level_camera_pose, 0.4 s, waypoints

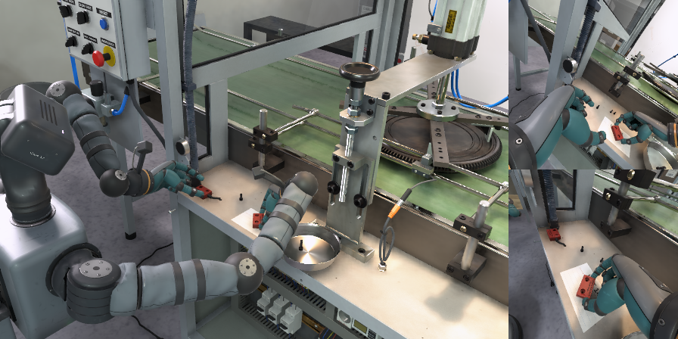R 36 774 1039, -40 92 3, 6 0 100, 27, tips 14 16 124, 16 73 125, 7 45 63, -10 43 56, -22 42 51. L -124 673 1034, 88 47 7, 8 0 -100, 37, tips 15 -11 124, 15 -82 125, 6 -43 74, -10 -40 66, -21 -40 59. Camera 795, 1 52 86, 100 -2 0
R509694510460592503506500600027t500500500i500500500m500500500r500500500l500500500 L469668508588547507508500400037t500500500i500500500m500500500r500500500l500500500

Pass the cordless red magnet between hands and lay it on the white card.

R509694510460592503506500600032t501496500i498504500l501499501 L469668508588547507508500400038t500501500i500501500
